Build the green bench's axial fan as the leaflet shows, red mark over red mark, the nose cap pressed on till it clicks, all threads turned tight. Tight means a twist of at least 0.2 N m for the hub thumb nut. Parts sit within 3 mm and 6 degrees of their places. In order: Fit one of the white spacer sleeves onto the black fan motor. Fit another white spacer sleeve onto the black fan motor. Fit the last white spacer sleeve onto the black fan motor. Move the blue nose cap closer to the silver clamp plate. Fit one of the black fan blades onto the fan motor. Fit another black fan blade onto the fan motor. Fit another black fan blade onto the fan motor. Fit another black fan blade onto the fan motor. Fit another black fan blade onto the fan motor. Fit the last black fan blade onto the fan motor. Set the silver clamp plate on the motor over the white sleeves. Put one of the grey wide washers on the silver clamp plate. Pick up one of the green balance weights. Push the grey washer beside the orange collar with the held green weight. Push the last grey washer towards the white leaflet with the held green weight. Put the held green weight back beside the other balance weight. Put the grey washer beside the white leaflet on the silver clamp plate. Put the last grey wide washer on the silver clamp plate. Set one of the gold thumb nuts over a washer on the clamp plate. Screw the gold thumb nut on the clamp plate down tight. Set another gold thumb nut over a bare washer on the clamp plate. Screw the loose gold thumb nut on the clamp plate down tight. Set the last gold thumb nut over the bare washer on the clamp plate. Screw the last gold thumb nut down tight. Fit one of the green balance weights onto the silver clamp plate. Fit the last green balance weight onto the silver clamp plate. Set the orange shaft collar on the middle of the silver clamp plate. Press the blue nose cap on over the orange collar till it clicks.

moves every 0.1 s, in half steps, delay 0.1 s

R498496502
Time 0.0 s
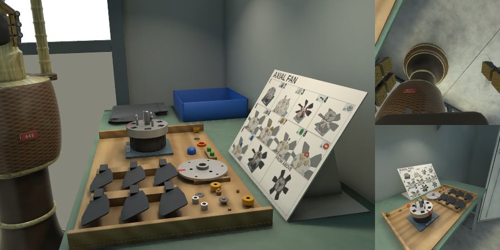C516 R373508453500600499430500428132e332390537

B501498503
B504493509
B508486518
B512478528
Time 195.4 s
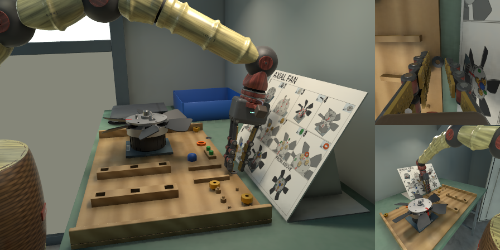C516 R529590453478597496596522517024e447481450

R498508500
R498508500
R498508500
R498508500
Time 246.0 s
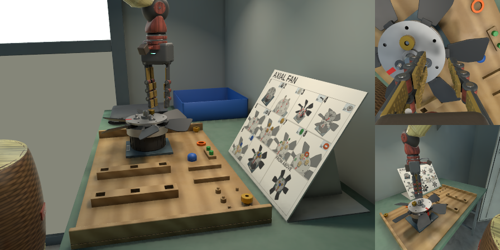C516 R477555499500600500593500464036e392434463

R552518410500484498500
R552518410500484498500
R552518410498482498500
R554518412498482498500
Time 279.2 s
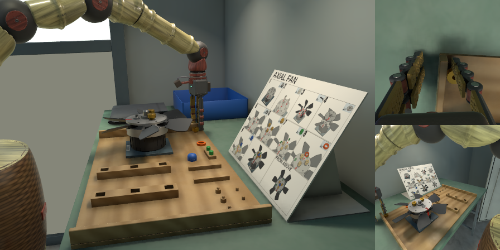C516 R507590558500600500529500404046e428479501

R467496488500478500500
R463496487500482500500
R467496486500480500500
R473496490500476500500
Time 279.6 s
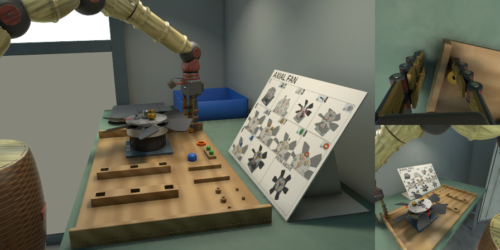C516 R500590556501600500544500410046e424474500

R479498489500480502500
R483496491500484502500
R479496487500480500500
R473494486500476500500
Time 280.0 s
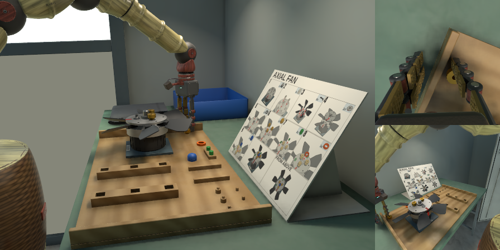C516 R496590554500600500557500418046e421470499

R481496487500484500500
R496496496
hold
hold
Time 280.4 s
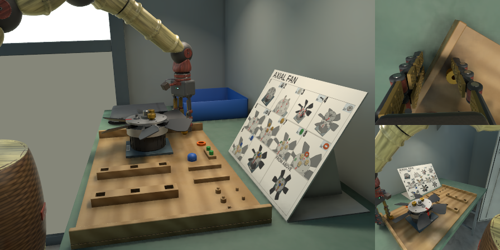C516 R494590553501600500564500424046e420468498

hold
hold
hold
hold
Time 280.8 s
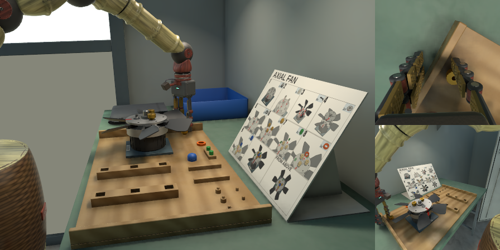C516 R494590553500600500564500423046e420468498

R498478498
R498458498500504500490
R498438494500522500500
R497432490500542500500
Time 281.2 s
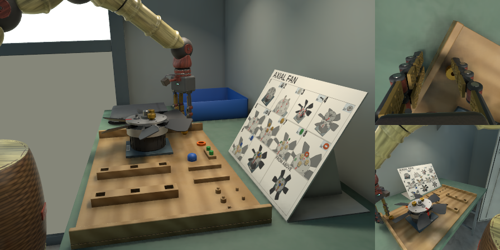C516 R494585553500600500562500421046e418466497

R501434486500564500500
R499444480500580500500
R501452480500588500500
R499454480500588500500
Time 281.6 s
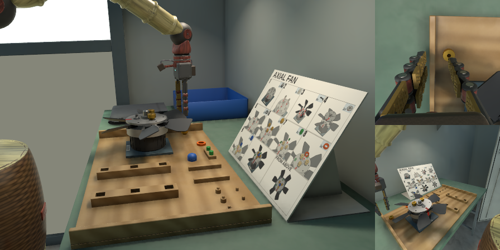C516 R494571549501600500507500400036e415458493

R499456480500588500500
R498462478500588500500
R498482478500588500500
R497504480500588500500
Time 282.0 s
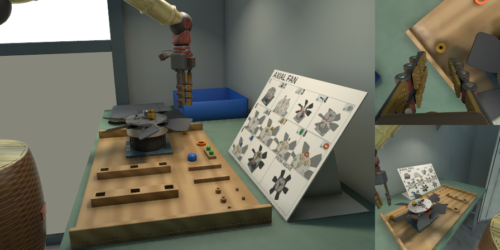C516 R494564546501600500451501413036e413455490

R497528488500588502500
R500538494500588500500
R500548498500588500500
R498550498500584500500
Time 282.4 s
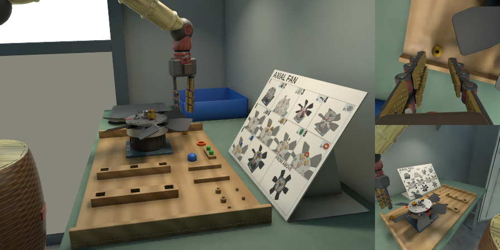C516 R494571544500600500408500461036e414456490

R498546496500558500500
R498536496500528498500
R498518496500510498500
hold
